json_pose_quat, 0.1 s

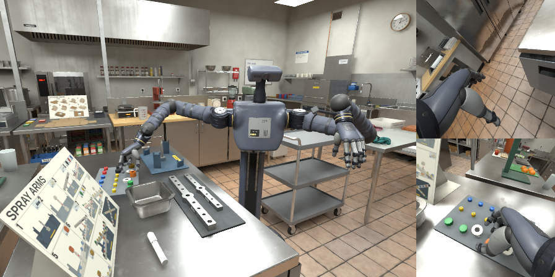R 400 -647 963, 38 18 -91, 43 -90 0, 31, tips 15 15 125, 15 78 125, 6 44 74, -10 40 67, -22 39 60. L 562 237 1104, 0 0 -100, -100 0 0, 96, tips 15 12 123, 21 -106 124, 4 -106 125, -13 -107 122, -28 -104 102. Base. Camera 1385 -203 1392, -96 -7 -26, -7 100 1
{"right": {"position": [0.400, -0.647, 0.963], "rotation": [0.046, -0.952, -0.216, -0.213], "gripper": 0.031, "thumb": [0.015, 0.015, 0.125], "index": [0.015, 0.078, 0.125], "middle": [0.006, 0.044, 0.074], "ring": [-0.010, 0.040, 0.067], "little": [-0.022, 0.039, 0.060]}, "left": {"position": [0.562, 0.237, 1.104], "rotation": [0.000, 0.707, -0.707, 0.000], "gripper": 0.096, "thumb": [0.015, 0.012, 0.123], "index": [0.021, -0.106, 0.124], "middle": [0.004, -0.106, 0.125], "ring": [-0.013, -0.107, 0.122], "little": [-0.028, -0.104, 0.102]}, "base": [0.000, 0.000, 0.000]}

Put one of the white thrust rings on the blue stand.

{"right": {"position": [0.402, -0.648, 0.961], "gripper": 0.030, "thumb": [0.015, 0.016, 0.125], "middle": [0.006, 0.044, 0.075], "little": [-0.021, 0.039, 0.060]}, "left": {"position": [0.563, 0.237, 1.104]}}
